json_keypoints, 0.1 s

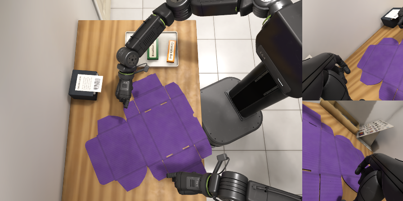R 641 -177 73, 11 18 -98, 56 80 21, 35, tips 13 6 98, 13 69 91, 5 37 62, -8 34 56, -18 33 50. L 595 186 250, 7 -7 -100, -88 46 -9, 35, tips 13 -5 98, 13 -69 92, 5 -37 63, -9 -33 56, -18 -33 50. Base. Camera 666 109 1056, -11 -24 -96, -90 43 0
{"right": {"points": [627.1, -197.9, 190.7, 625.4, -198.6, 67.7, 655.9, -154.9, 79.1], "thumb": [12.9, 5.5, 98.2], "index": [12.8, 68.6, 91.3], "middle": [5.0, 36.7, 62.4], "ring": [-8.3, 33.6, 55.6], "little": [-18.1, 33.0, 49.9]}, "left": {"points": [586.6, 194.1, 369.8, 570.8, 198.6, 247.8, 619.2, 173.1, 253.0], "thumb": [13.3, -5.4, 98.2], "index": [13.1, -69.2, 91.8], "middle": [4.9, -36.9, 62.7], "ring": [-8.6, -33.4, 55.7], "little": [-18.3, -32.8, 50.1]}, "base": [0.0, 0.0, 0.000]}

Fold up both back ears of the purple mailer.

{"right": {"points": [638.0, -197.5, 166.8, 637.2, -197.9, 43.9, 666.7, -155.6, 54.9], "thumb": [12.8, 8.2, 91.8], "index": [12.6, 68.5, 91.1], "middle": [4.8, 36.6, 62.5], "ring": [-8.3, 33.4, 55.3], "little": [-17.2, 32.3, 49.6]}, "left": {"points": [605.6, 196.3, 331.4, 597.5, 199.7, 208.9, 637.6, 167.0, 216.5], "thumb": [13.0, -8.6, 91.8], "index": [13.1, -68.6, 91.2], "middle": [4.8, -36.8, 62.9], "ring": [-8.6, -33.5, 56.1], "little": [-18.2, -32.9, 50.3]}, "base": [-0.3, 0.0, 0.000]}
